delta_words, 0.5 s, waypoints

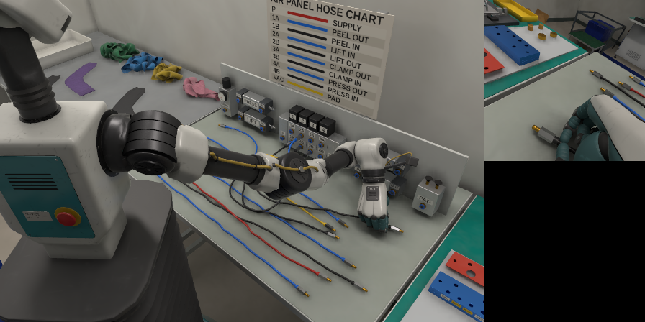R 340 849 710, 29 95 -13, -40 0 -91, 0, tips 17 35 107, 20 49 108, 6 44 68, -10 40 61, -21 40 55. Base. Camera 854, -5 63 78, 100 7 0

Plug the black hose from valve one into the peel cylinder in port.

R up 23 tipaway 0t502512493i503488490m500500495r500501496l500501497 B500500500
